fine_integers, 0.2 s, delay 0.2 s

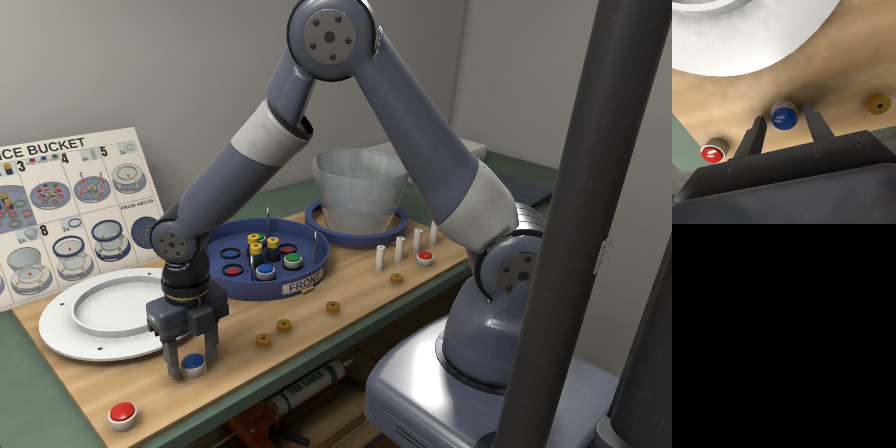R 399 301 33, 0 1 -100, 1 -100 -1, 55. Base. Camera -206 607 583, 64 -64 -42, -69 -72 4
39947,30054,3340,-31362,-131,31,5474,0,0,0

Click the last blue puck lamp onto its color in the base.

39917,30055,3206,-31357,-131,23,1474,18,7,2
